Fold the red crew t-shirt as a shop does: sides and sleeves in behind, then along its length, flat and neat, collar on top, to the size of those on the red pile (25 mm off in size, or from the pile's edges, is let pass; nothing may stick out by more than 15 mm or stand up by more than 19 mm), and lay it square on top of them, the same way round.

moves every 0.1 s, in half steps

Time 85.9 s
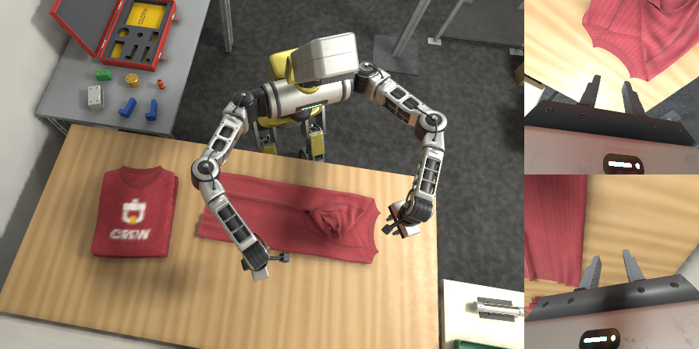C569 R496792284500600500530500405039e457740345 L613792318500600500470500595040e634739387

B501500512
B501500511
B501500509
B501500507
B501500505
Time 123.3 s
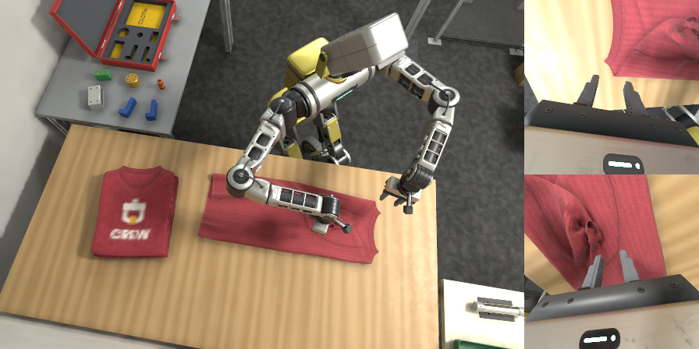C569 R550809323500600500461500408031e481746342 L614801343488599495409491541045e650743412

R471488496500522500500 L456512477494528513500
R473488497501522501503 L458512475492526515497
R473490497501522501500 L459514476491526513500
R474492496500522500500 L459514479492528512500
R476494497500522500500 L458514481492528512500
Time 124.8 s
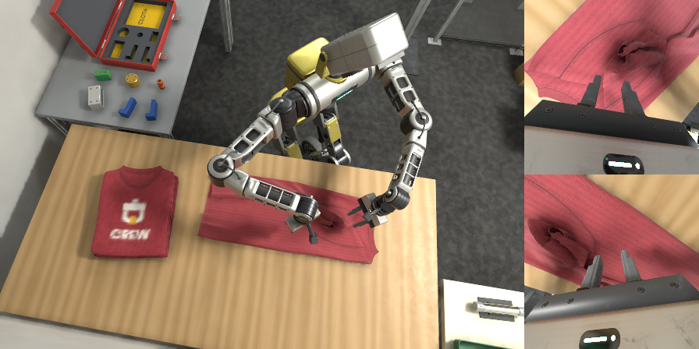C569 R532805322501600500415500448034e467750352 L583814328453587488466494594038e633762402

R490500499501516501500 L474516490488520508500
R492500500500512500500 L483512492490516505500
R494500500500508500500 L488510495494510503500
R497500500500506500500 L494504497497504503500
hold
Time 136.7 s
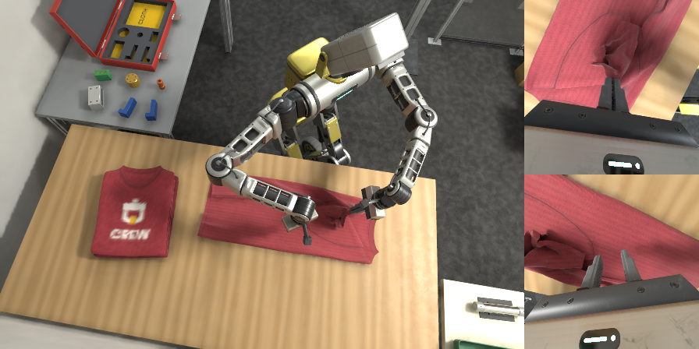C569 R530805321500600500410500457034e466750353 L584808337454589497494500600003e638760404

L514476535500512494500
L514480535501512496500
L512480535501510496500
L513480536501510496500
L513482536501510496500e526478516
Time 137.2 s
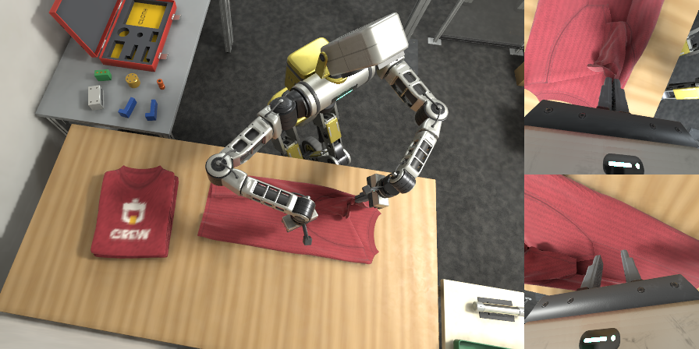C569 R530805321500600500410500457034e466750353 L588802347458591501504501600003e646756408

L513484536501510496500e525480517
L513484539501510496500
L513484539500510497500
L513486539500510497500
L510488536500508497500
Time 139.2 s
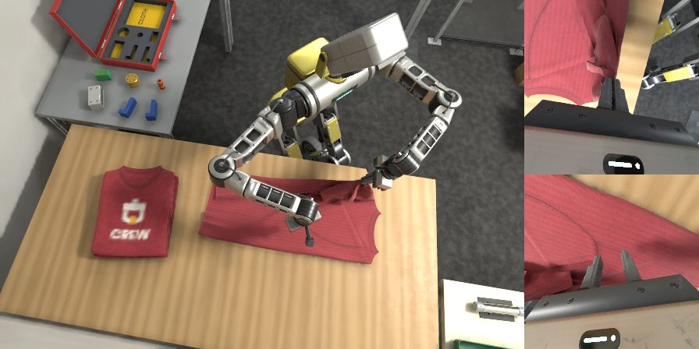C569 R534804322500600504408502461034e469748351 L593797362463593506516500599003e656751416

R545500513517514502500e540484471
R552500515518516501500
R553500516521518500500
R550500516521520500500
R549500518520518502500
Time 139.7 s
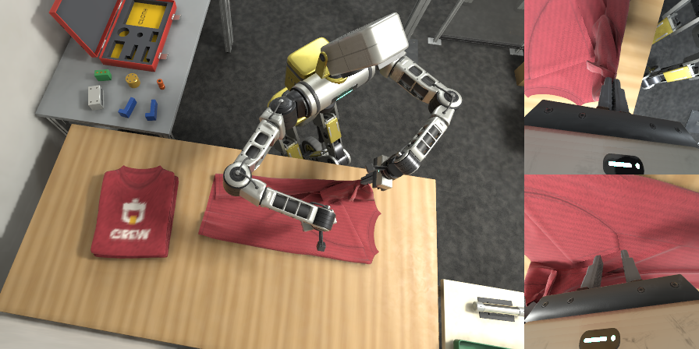C569 R547805326501597522403507477034e481745343 L593797362463593506516500599003e656750416

R550500519518518501500
R552500520520518499500
R550500519521518500500
R549500520520518502500
R548500522520516502500
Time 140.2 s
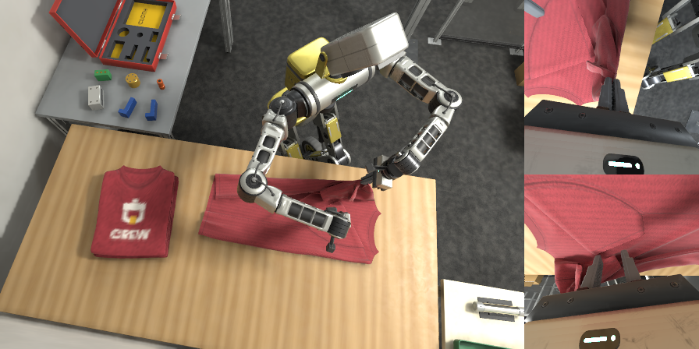C569 R561805331506592540400508495034e492745338 L593797362463593506516500599003e656750416

R546500523521514503500e540502488
R547502526521510503500e546502488
R545506528521510503500e545504489
R545508528521510503500e543510491
R544508529521510503500
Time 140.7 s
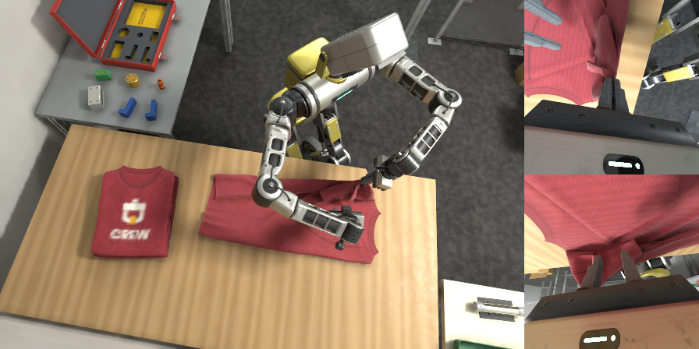C569 R573806337508582556400505507034e504747334 L593797362463593506516500599003e656750416

R543508531521510503500
R540508528519510503500
R534506525516508504500
R525506520511506502500
R518504513508504500500
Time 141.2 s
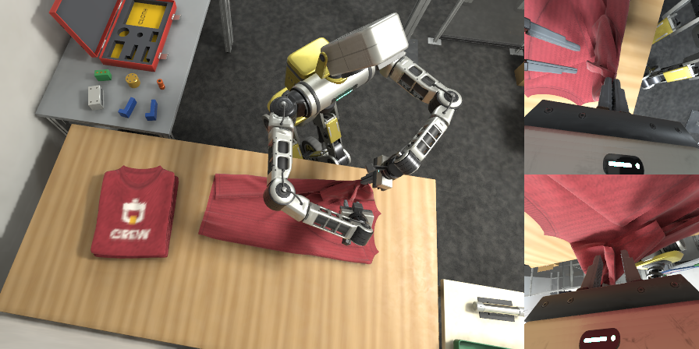C569 R583807344511572568401500515034e512751333 L593797362463593506516500599003e656751416

R509502508506502500500
R503500503
hold
hold
R499502501
R500506506
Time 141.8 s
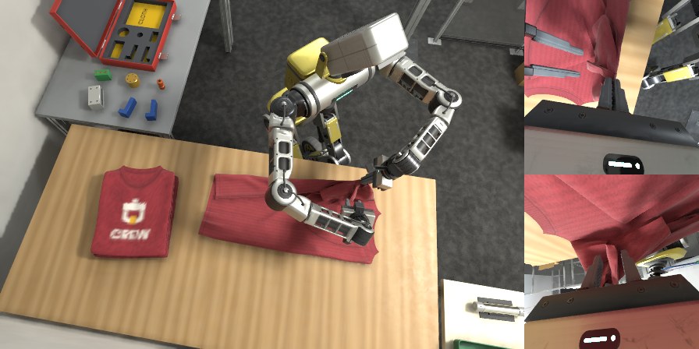C569 R585808345511571570401500516034e513752333 L593797362463593506516500599003e656751416

R500508508
R502510510
R502514513
R502516515
R502516515
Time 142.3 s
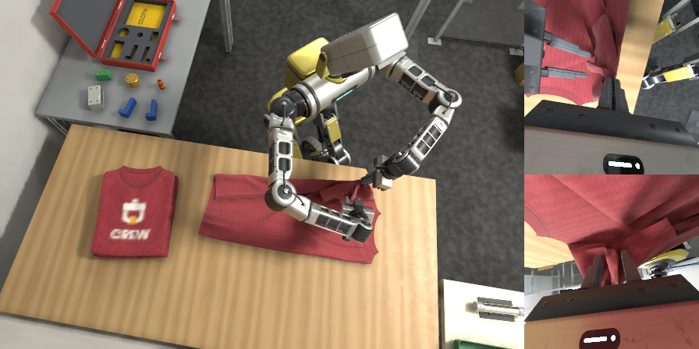C569 R585811349511571570401500516034e513753333 L593797362463593506516500599003e657751416

R502514515
R502512515
R502512513
R502510507
R500506506
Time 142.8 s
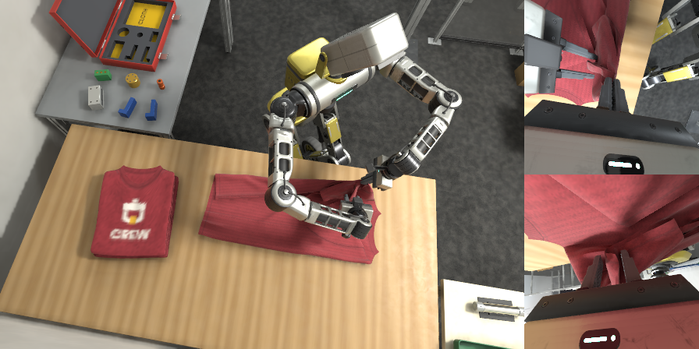C569 R586814352511571570401500516034e513754333 L593797362463593506516500599003e657751416

hold
hold
hold
R500500500500500500491
hold
hold
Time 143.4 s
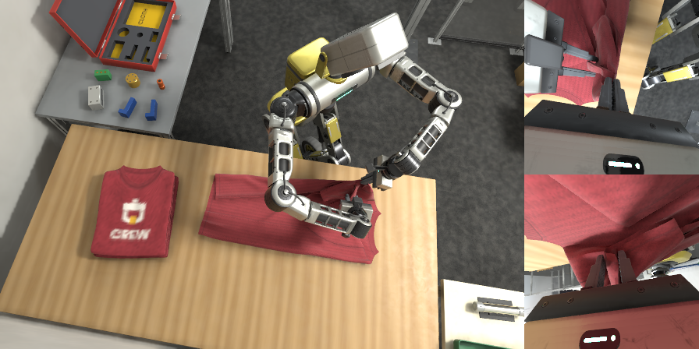C569 R586815352511571570401500516025e513755333 L593797362463593506516500599003e657751416

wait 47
R500500500500500500490
R500500500500500500490
hold
hold
R500500500500500500495
hold
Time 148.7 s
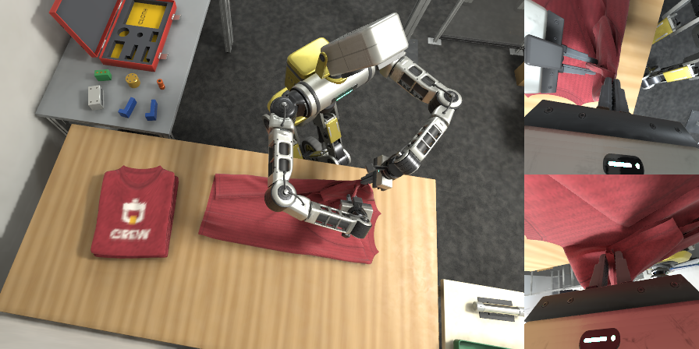C569 R586815352511571570401500516011e513755333 L593797362463593506516500599003e657751416

hold
R500500500500500500497
hold
R500500500500500500505
R500500500500500500495
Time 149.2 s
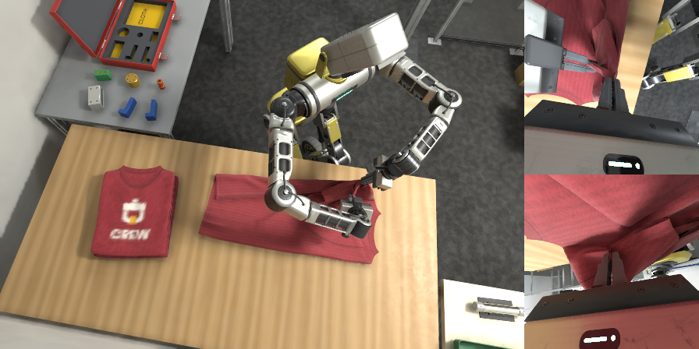C569 R586815352511571570401500516006e513755333 L593797362463593506516500599003e657751416

hold
hold
hold
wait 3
R499498501497502500500 L499502504
R497494503 L498506509500500503500
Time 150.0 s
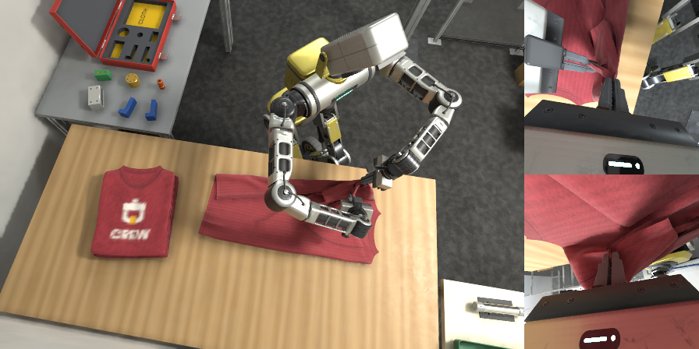C569 R585815352511571569401500516004e513754333 L593797362463593506516500599003e657751416

R494486503494504500500 L498510514
R492482506493504502500 L498514517502500504500
R490478508490504502500 L497516521500500506500
R490478508490506502500 L494518524502500507500
R489476509490506502500 L496520526502500507500
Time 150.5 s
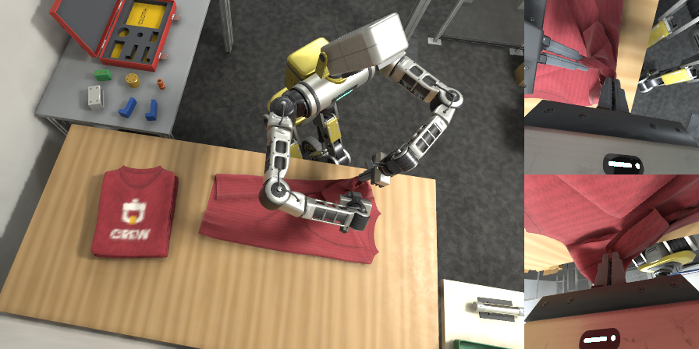C569 R583810354513576563402500520004e508750334 L592801367459591506516500599003e660754419

R488476508490506502500 L496520526502500507500
R490478508490504502500 L495516523500500506500
R490482508493504502500 L495514520502502504500
R493486505493502502500 L496512516502502504500
R496490502496502502500 L498508511500500503500
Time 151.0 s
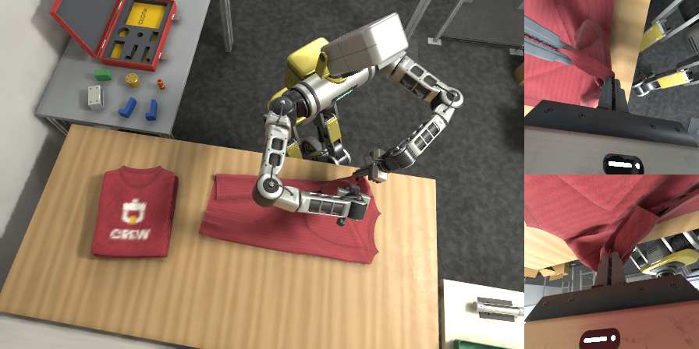C569 R581804356514581556403500524004e503745335 L591805373454589508517500599003e663758423

hold
hold
hold
hold
R497492500499500499500 L504498498501498499522
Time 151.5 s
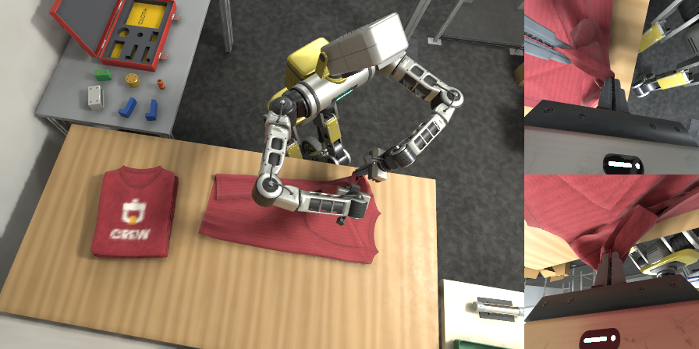C569 R581804356514582556403500525004e503745335 L591805373454588507516500599003e664759423

R496486502497502500500 L510492498503496497527
R496482502494502500500 L518486501504490496500
R496482502492504503500 L527480500507484493505
R497482503489506503500 L535476500509478490500
R497482506489506503500 L541472499509476487504
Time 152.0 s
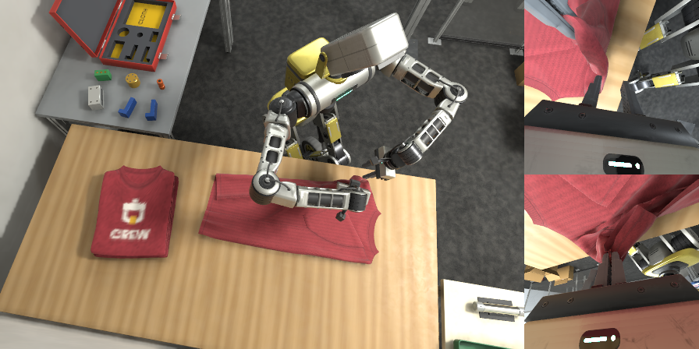C569 R580799357514586549404500528004e501742336 L598801373459591507502494600039e665754425

R499482507489504503500 L542476498508474488500
R499480507489506503500 L539482495508474488500
R499480507487506505500e500472506 L539486492508474488500
R499480507487504505500 L538488491506474487503
R500478508487504505500 L538490488506472487500
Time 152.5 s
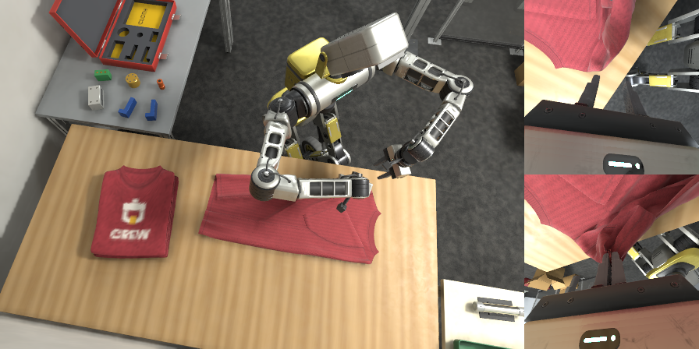C569 R579794359513591538405500532004e500736337 L608796371469595504476488596042e667748428

R498480509489506503500 L539490487505472488500
R499480507489506503500 L538490485505474488500
R500478508487504505500 L535492486505474488500
R500478508487504505500 L533492484506474487500
R500480508489504503500 L533494487506472487504
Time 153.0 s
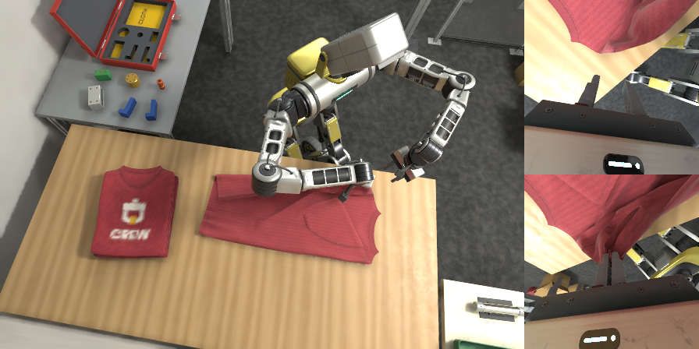C569 R579788361510596527407500537004e502730338 L618794367479598502451487586042e667743428

R500482508489504503500 L530494484505472488500
R500482508487506505500 L530496484505474488500
R500482508487506505500 L526498486505474488500
R500482508489504503500 L523500486502472489500
R500484508490504505500 L522500485501470490500
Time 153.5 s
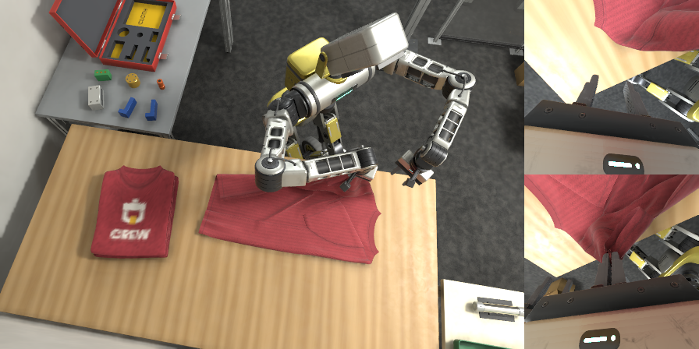C569 R579783363508598516409500541004e504724340 L625793363489599502429491570046e665740426

R502484507490504505500 L520500483501472493503
R502484507490504505500 L518500484501472493500e491486495
R499486507489504506500 L518500484500472492500
R499486507489504506500 L516500482500470492500
R502486507489504503500 L516500482501470493500
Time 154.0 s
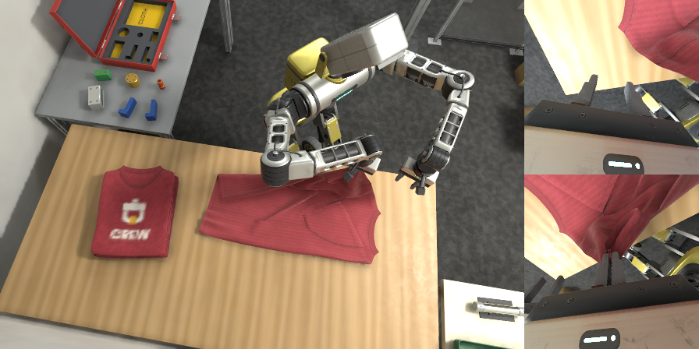C569 R579779365503600506410500544004e508718342 L630793358496600500412496548049e662737424

R502488507492504503500 L513500482501474493500
R500490506492502503500 L509500487500478494500
R502492504494502503500 L507500490500484494500
R500494503496502502500 L505500491500490497500
L501500496500494497500
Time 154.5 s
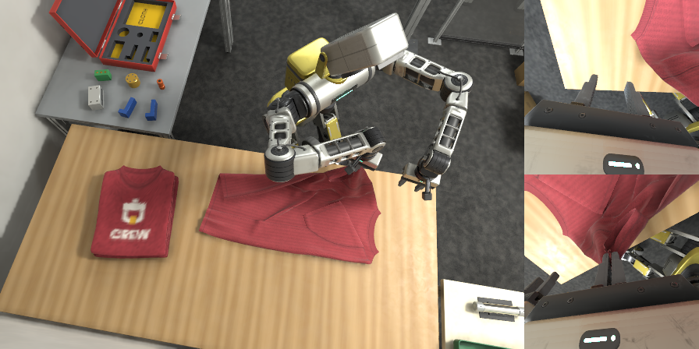C569 R580777366500600500411500546004e511715344 L632793355500600500406500534049e660736422

hold
L500500500500500500500
hold
hold
hold
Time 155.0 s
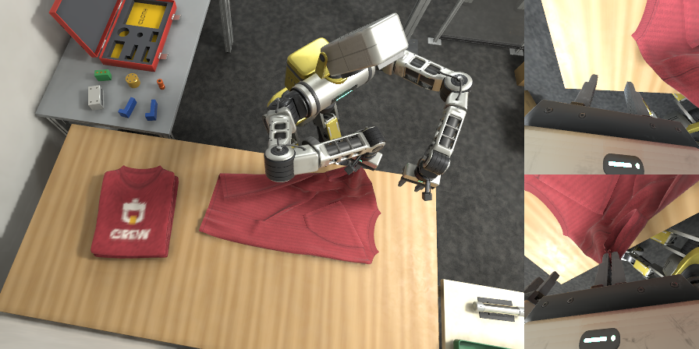C569 R580777366500600500411500546004e511715344 L632793355500600500406500533049e660736422

hold
hold
hold
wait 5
R498502496500502503500
R497504489
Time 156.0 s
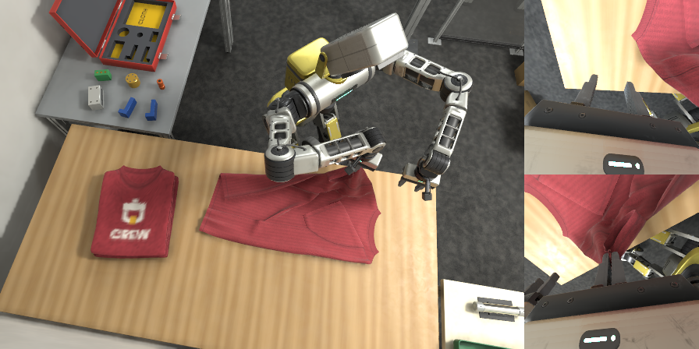C569 R579777366499600500411499546004e511715344 L632793355500600500406500533049e660736422

R493508480502504504500
R489512474503506506500
R486514468505506507500
R487516464505506507500
R487518464505506507500e494508495
